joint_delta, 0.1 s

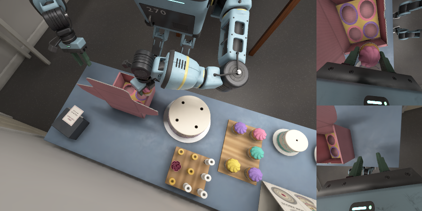R joints 123 80 -101 128 -94 65 43, 428 -318 172, 25 24 -94, 12 -97 -22, 40. L joints 104 17 -76 100 -99 98 -36, 458 17 170, -4 -6 -100, -90 44 0, 57. Torso joints 400. Base. Camera 732 191 819, -31 -13 -94, -33 94 -2

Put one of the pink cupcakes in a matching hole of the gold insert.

R500501500500500500500500 L506416483439494491434499 B500500500
